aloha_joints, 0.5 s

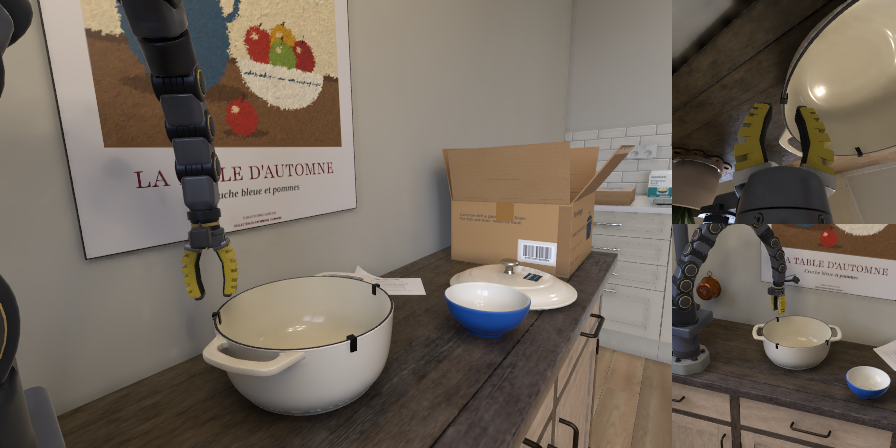R joints -48 12 2 27 -6 13 -3, 266 282 159, 0 -1 -100, 81 -59 0, 28. Camera 51 -200 327, 70 70 -17, 70 -71 -6
[-0.842, 0.202, 0.037, 0.466, -0.106, 0.226, -0.057, 0.32]

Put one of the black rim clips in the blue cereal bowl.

[-0.838, 0.219, 0.035, 0.475, -0.109, 0.198, -0.062, 0.30]
